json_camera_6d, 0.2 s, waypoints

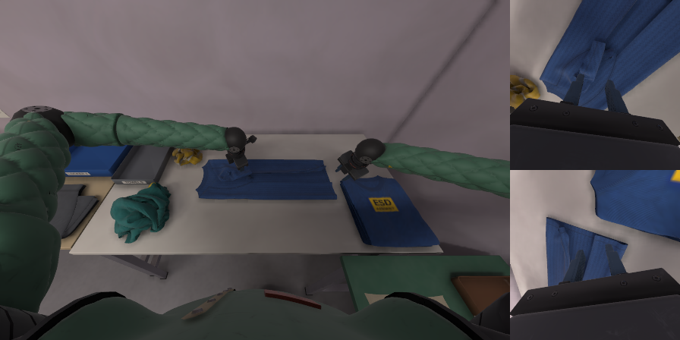R 396 20 777, 0 40 92, 46 81 -36, 38. L -72 -23 788, 0 40 92, 45 82 -36, 40. Base. Head 0 49. Camera 724, 0 -65 -76
{"right": {"position": [0.396, 0.020, 0.777], "rotation": [0.890, -0.419, 0.181, 0.457, 0.814, -0.360], "gripper": 0.038}, "left": {"position": [-0.072, -0.023, 0.788], "rotation": [0.891, -0.417, 0.178, 0.454, 0.817, -0.357], "gripper": 0.040}, "base": [0.000, 0.000, 0.000], "head": [0.001, 0.849]}

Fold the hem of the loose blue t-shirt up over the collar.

{"right": {"position": [0.396, 0.019, 0.777], "rotation": [0.890, -0.418, 0.183, 0.456, 0.814, -0.360], "gripper": 0.041}, "left": {"position": [-0.073, -0.023, 0.788], "rotation": [0.891, -0.418, 0.179, 0.454, 0.816, -0.357], "gripper": 0.040}, "base": [0.000, 0.000, 0.000], "head": [0.001, 0.849]}
